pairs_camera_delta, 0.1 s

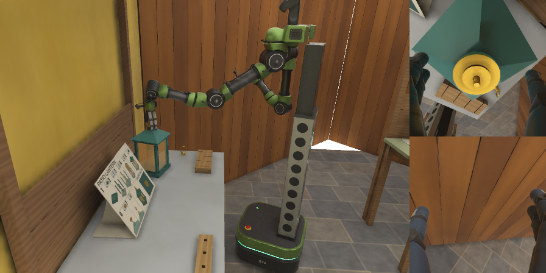R 219 -433 2363, -38 2 93, 81 -48 34, 126, tips 0 -75 146, 12 74 147, -12 74 147. L -318 -73 1692, -4 93 38, -44 -35 83, 126, tips 0 73 146, 12 -70 148, -12 -72 147. Base. Camera 875, 2 -93 -37

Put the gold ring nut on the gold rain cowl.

R: position x=+3 y=+0 z=+0 rotation rx=-0.1 ry=+0.0 rz=+0.1 index index_x=+0 index_y=+0 index_z=+0 middle middle_x=+0 middle_y=+0 middle_z=+0 | L: position x=+2 y=-5 z=-1 rotation rx=+0.0 ry=-0.1 rz=+0.2 thumb thumb_x=+0 thumb_y=-2 thumb_z=-1 index index_x=+0 index_y=+1 index_z=-1 middle middle_x=+0 middle_y=+2 middle_z=-1 | base forward=+0 left=+0 turn_left=+0.0
